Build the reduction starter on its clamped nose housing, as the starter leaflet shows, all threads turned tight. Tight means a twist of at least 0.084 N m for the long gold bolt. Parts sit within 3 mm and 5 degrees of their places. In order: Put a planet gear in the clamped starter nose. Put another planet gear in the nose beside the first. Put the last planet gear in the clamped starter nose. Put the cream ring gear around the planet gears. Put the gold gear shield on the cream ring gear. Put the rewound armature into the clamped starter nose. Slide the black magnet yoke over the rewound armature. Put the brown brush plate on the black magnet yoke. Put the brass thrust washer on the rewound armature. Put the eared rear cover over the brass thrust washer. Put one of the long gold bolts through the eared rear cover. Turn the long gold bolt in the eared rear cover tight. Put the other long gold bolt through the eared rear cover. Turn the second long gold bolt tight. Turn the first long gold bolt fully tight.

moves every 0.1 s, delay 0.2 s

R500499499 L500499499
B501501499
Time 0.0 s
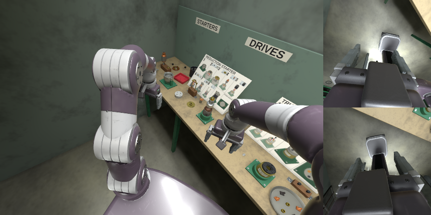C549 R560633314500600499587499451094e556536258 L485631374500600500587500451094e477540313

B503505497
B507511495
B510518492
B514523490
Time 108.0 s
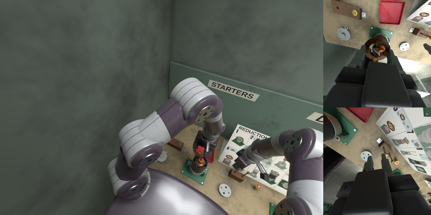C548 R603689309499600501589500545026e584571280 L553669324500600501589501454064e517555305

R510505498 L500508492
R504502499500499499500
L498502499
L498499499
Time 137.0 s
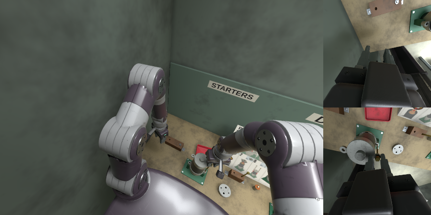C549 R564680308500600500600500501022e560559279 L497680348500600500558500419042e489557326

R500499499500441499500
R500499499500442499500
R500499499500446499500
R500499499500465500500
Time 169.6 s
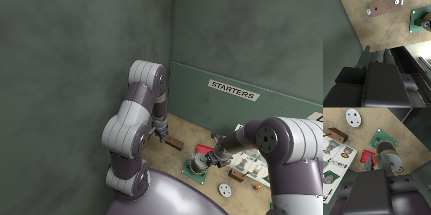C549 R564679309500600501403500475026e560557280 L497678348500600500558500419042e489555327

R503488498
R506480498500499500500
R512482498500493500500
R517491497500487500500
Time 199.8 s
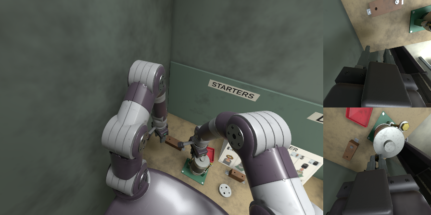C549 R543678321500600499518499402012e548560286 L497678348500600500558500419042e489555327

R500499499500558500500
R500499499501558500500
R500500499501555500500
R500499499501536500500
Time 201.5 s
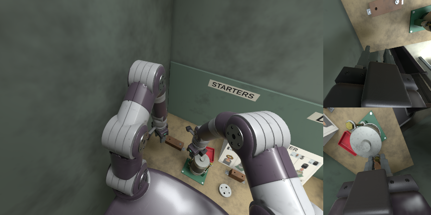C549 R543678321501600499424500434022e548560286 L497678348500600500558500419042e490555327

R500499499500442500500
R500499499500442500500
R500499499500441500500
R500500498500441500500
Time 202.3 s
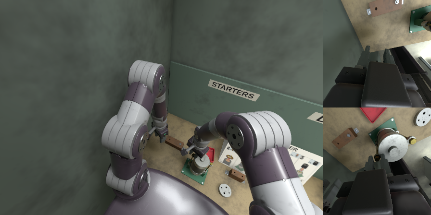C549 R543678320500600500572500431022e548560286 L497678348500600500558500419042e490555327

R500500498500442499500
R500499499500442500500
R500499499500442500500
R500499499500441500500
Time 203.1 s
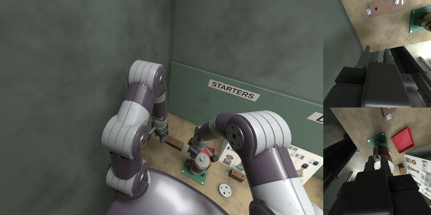C549 R543678321500600500561500579022e548560286 L497678348500600500558500419042e489555327

R501500499500464500500
hold
R500499499500498500500
R500499499500500500478
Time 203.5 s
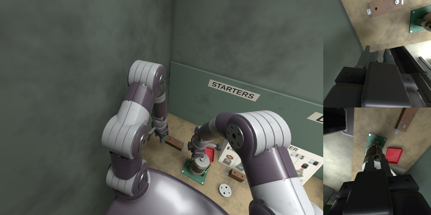C549 R543678321500600500503500600022e548560287 L497678348500600500558500419042e490555327

hold
hold
hold
R500500498500504500500
R500500498500524500500
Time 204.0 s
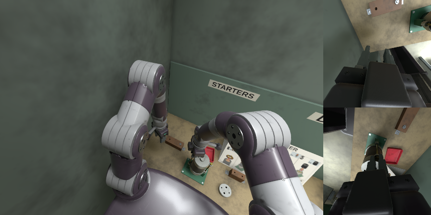C549 R543678321500600499502501600012e548560287 L497678348500600500558500419042e490555327

R500500498500545500500
R500500498500556500500
R500500498501558500500
R500500498501558500500
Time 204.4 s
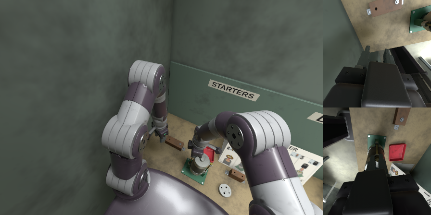C549 R543678321501600499534500594012e548560287 L497678348500600500558500419042e490555327

R500500498500558501500
R500500498500558501500
R500500498500558501500
R500500498500558500500
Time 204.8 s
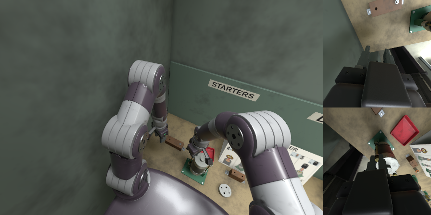C549 R543678321501600500592499539012e548560286 L497678348500600500558500419042e490555327

R500500498500559500500
R500499498500559501500
R500500498501559501500
R500500498501558500500
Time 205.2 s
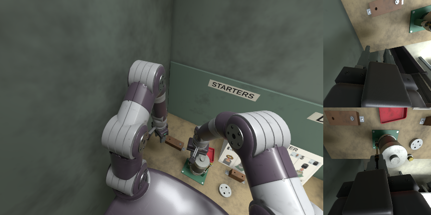C549 R543678321501600499590499457012e548560286 L497678347500600500558500419042e490555327

R500500498500558500500
R500499498500558501500
R500499498500558501500
R500499499500559500500
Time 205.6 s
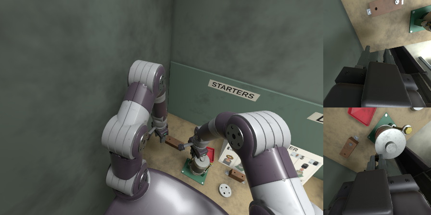C549 R543679321501600500529499404012e548560286 L497678347500600500558500419042e490555327

R500499499500559500500
R500500499501559500500
R500500499501554500500
R500499499501535500500
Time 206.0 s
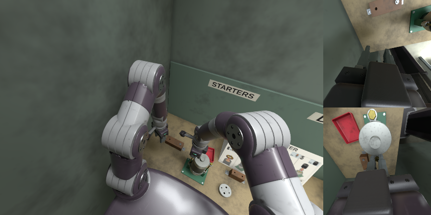C549 R543679321501600499448499414012e548560287 L497678347500600500558500419042e489555327

R500499499500514500500
hold
hold
R500499499500500500510
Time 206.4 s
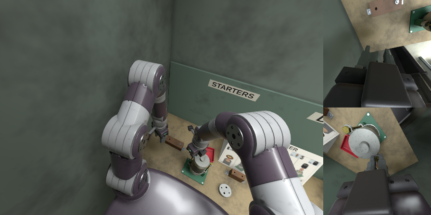C549 R543679321501600499412500452012e548560287 L497678348500600500558500419042e490555327

hold
hold
R500500498
R500500498501496500500
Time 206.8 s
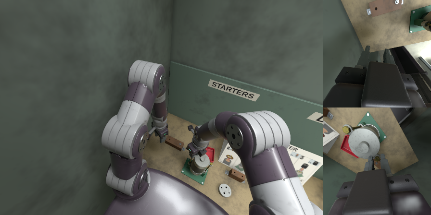C549 R543678321501600499412500452022e548560287 L497678348500600500558500419042e490555327

R500499498500476500500
R501499499500455500500
R501499499500444500500
R500500499500442500500
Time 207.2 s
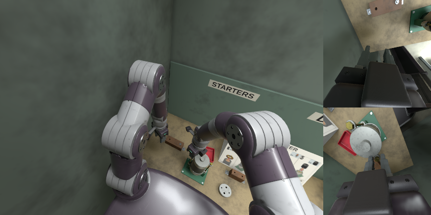C549 R543679321501600499425500434022e548560287 L497678348500600500558500419042e490555327

R500499499500442500500
R500499499500442500500
R500499498500441500500
R500499498500441500500
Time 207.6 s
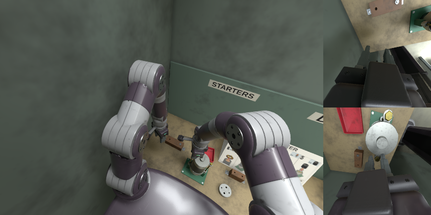C549 R543679321501600500498500400022e548560287 L497678348500600500558500419042e490555327

R500499499500442500500
R501499499500442500500
R501500499500442499500
R500500499500441499500
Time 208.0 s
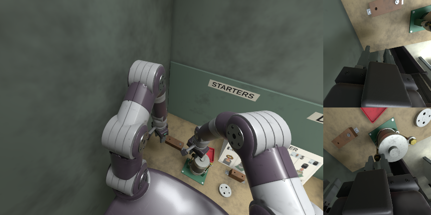C549 R543678321500600500573500432022e548560287 L497678348500600500558500419042e490555327

R500499499500441500500
R500499498500442500500
R500499498500442500500
R500500498500441499500
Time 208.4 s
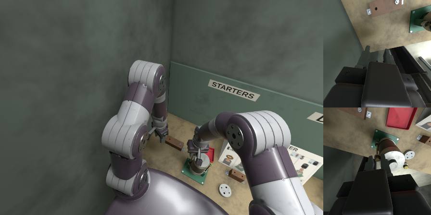C549 R543679321500600500600500509022e548560287 L497678348500600500558500419042e490555327

R500499499500441499500
R500499499500442499500
R500499499500442500500
R501500498500445500500
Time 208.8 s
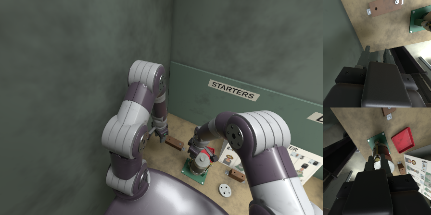C549 R543679321501600500560500580022e548560287 L497678348500600500558500419042e490555327

R501500499500465500500
R500499499500486500500
R500499499
R500499498500500500478
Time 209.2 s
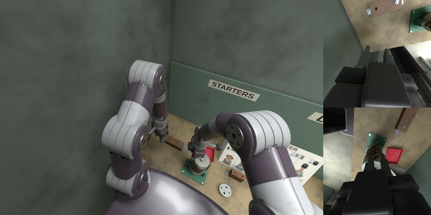C549 R543679321500600499502501600022e548560287 L497678348500600500558500419042e490555327

hold
hold
hold
R500499499500504500500
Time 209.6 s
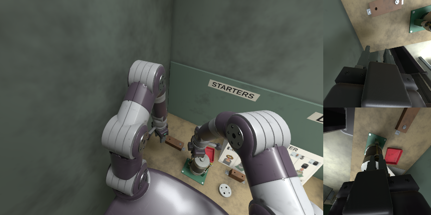C549 R543679321500600499501501600012e548560287 L497678348500600500558500419042e490555327

R500499499500524500500
R500499499500545500500
R500499498500556500500
R500499498500558500500
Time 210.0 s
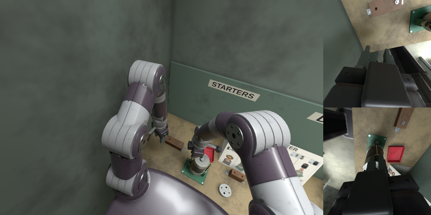C549 R543679321500600499524501597012e548560287 L497678348500600500558500419042e489555327

R500499498500558500500
R500499498501558500500
R500499498501558500500
R500499498500559500500
